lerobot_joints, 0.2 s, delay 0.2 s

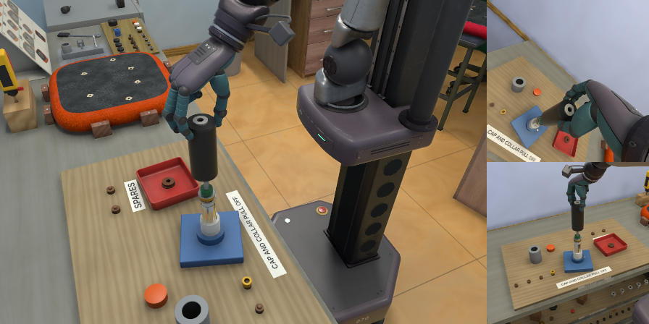R joints -99 10 -75 100 0 40 17, 482 229 1097, 3 0 -100, 98 19 3, 40, tips 14 18 124, 24 73 125, 6 74 125, -10 42 56, -22 42 51. Torso joints 618. Camera 596 759 1478, -25 -72 -65, -94 34 0
{"j1.pos": -98.9, "j2.pos": 10.4, "j3.pos": -74.9, "j4.pos": 100.1, "j5.pos": -0.4, "j6.pos": 39.8, "j7.pos": 16.7, "grip.pos": 41, "thumb_x.pos": 14.1, "thumb_y.pos": 18.4, "thumb_z.pos": 124.3, "index_x.pos": 24.0, "index_y.pos": 72.7, "index_z.pos": 125.0, "middle_x.pos": 5.9, "middle_y.pos": 73.8, "middle_z.pos": 125.0, "ring_x.pos": -10.4, "ring_y.pos": 42.1, "ring_z.pos": 56.2, "little_x.pos": -22.0, "little_y.pos": 41.6, "little_z.pos": 50.8, "t1.pos": 618.4}

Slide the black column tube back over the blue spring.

{"j1.pos": -91.9, "j2.pos": 14.4, "j3.pos": -68.5, "j4.pos": 107.1, "j5.pos": 5.0, "j6.pos": 30.2, "j7.pos": 14.0, "grip.pos": 26, "thumb_x.pos": 18.1, "thumb_y.pos": 59.3, "thumb_z.pos": 109.4, "index_x.pos": 21.4, "index_y.pos": 52.1, "index_z.pos": 119.1, "middle_x.pos": 5.4, "middle_y.pos": 53.3, "middle_z.pos": 117.2, "ring_x.pos": -10.6, "ring_y.pos": 42.4, "ring_z.pos": 56.0, "little_x.pos": -21.5, "little_y.pos": 41.7, "little_z.pos": 51.0, "t1.pos": 618.5}
